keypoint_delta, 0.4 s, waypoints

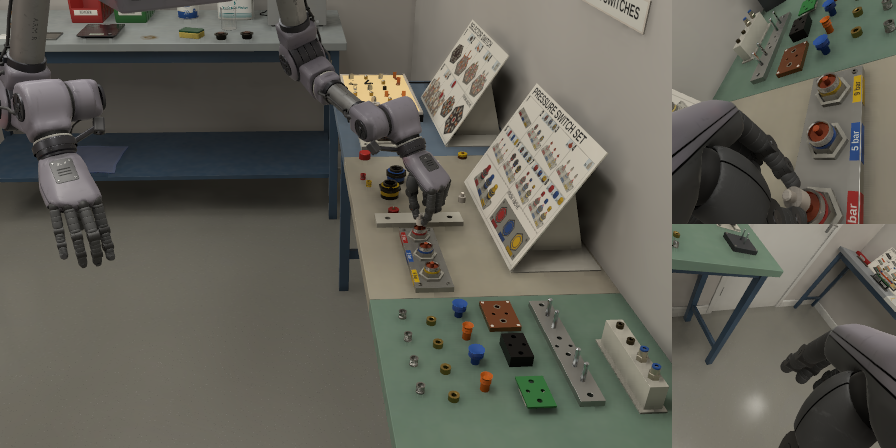R -382 568 962, 0 100 0, 56 0 -83, 96, tips 15 -12 123, 26 105 124, 5 106 125, -16 106 122, -40 102 103. L 196 718 1325, 0 100 1, -64 0 77, 5, tips 15 -30 125, 21 -58 126, 5 -43 69, -12 -41 61, -27 -39 55. Base. Camera 781, 1 49 87, 100 -1 0

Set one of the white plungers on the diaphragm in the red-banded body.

R500500500500500500500500500t500500500i500500500m500500500r500500500l500500500 L500511500504499496497499504t501495498i500506498m500500500r500500500l500500501 B500500500
